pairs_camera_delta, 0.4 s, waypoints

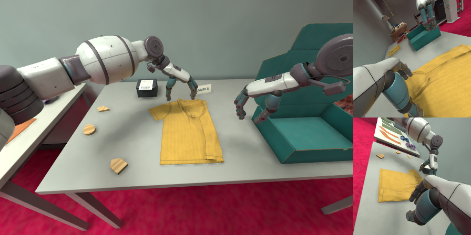R 261 -4 489, 1 75 66, -82 -37 43, 30, tips 21 33 154, 29 83 155, 6 83 155. L 21 -106 692, 4 74 67, -99 9 -4, 100, tips 22 2 153, 30 -118 154, 6 -118 155. Base. Head -5 42. Camera 491, 0 -74 -67

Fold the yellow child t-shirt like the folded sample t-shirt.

R: position x=+0 y=+0 z=+0 grip=-1 thumb thumb_x=+0 thumb_y=+0 thumb_z=+0 index index_x=+0 index_y=+0 index_z=+0 middle middle_x=+0 middle_y=+0 middle_z=+0 | L: position x=-24 y=+2 z=-1 rotation rx=+0.0 ry=-3.7 rz=-3.7 grip=-9 thumb thumb_x=+0 thumb_y=-5 thumb_z=+0 index index_x=+0 index_y=+5 index_z=+0 middle middle_x=+0 middle_y=+5 middle_z=+0 | base forward=+0 left=+0 turn_left=+0.0 | head pan=-0.1 tilt=-0.1
